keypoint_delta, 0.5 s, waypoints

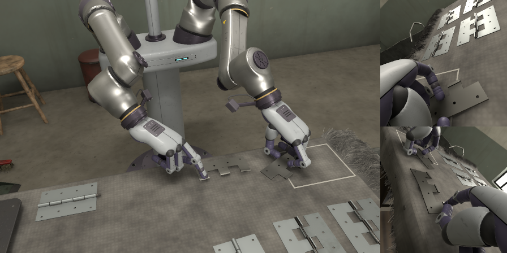R -65 532 569, 13 99 -8, 83 -16 -54, 0, tips 36 85 103, 29 125 132, 5 28 83, -11 24 77. L 198 537 584, 4 100 -5, -68 7 73, 6, tips 17 -30 113, 25 -72 114, 5 -32 88, -11 -28 78. Camera 533, -3 58 82, 100 6 0

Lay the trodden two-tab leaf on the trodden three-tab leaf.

R501503499496500504496500504t500500500i499494503m500500500r500500500 L500497499505500496497500505t501497499i500503498m500500494r500500494
